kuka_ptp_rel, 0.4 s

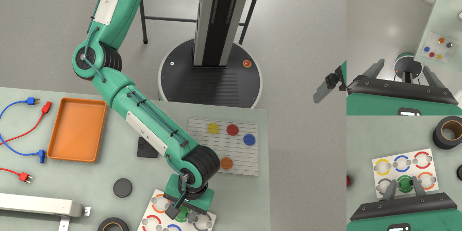R joints 62 25 -66 77 39 -85 69, 760 -186 23, 39 -16 -90, -39 -92 -1, 45. L joints 98 42 -83 109 -81 99 -112, 535 173 259, 0 0 -100, 0 -100 0, 110. Torso joints 653. Camera 832 -211 858, -39 1 -92, 0 100 1

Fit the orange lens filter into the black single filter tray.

R: PTP_REL {A1 0.15, A2 0.12, A3 0.13, A4 0.22, A5 0.13, A6 -0.27, A7 -0.07}
R: GRIP(39.3)
